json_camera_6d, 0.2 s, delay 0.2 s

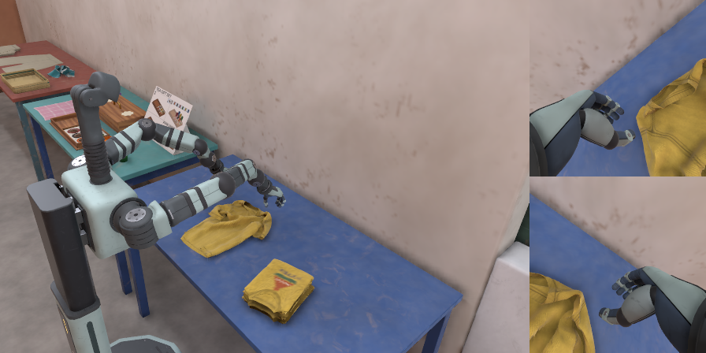R 31 116 1833, -10 78 62, 91 -18 38, 36, tips 13 15 104, 17 63 105, 4 63 105, -11 65 102. L -155 49 1958, 9 90 43, -61 40 -69, 30, tips 13 -18 104, 17 -60 105, 3 -61 105, -11 -62 103. Base. Camera 1151, 2 -86 -51
{"right": {"position": [0.031, 0.116, 1.833], "rotation": [-0.407, -0.598, 0.690, 0.908, -0.184, 0.376], "gripper": 0.036, "thumb": [0.013, 0.015, 0.104], "index": [0.017, 0.063, 0.105], "middle": [0.004, 0.063, 0.105], "ring": [-0.011, 0.065, 0.102]}, "left": {"position": [-0.155, 0.049, 1.958], "rotation": [0.788, 0.198, -0.582, -0.608, 0.395, -0.688], "gripper": 0.030, "thumb": [0.013, -0.018, 0.104], "index": [0.017, -0.060, 0.105], "middle": [0.003, -0.061, 0.105], "ring": [-0.011, -0.062, 0.103]}, "base": [0.000, 0.000, 0.000]}

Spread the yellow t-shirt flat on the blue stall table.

{"right": {"position": [0.034, 0.133, 1.847], "rotation": [-0.263, -0.624, 0.736, 0.961, -0.099, 0.259], "gripper": 0.036, "thumb": [0.013, 0.014, 0.105], "index": [0.017, 0.063, 0.105], "middle": [0.004, 0.064, 0.105], "ring": [-0.011, 0.064, 0.102]}, "left": {"position": [-0.161, 0.072, 1.960], "rotation": [0.856, 0.147, -0.496, -0.506, 0.430, -0.747], "gripper": 0.030, "thumb": [0.013, -0.018, 0.104], "index": [0.017, -0.060, 0.105], "middle": [0.003, -0.061, 0.105], "ring": [-0.011, -0.061, 0.103]}, "base": [0.000, 0.000, 0.000]}
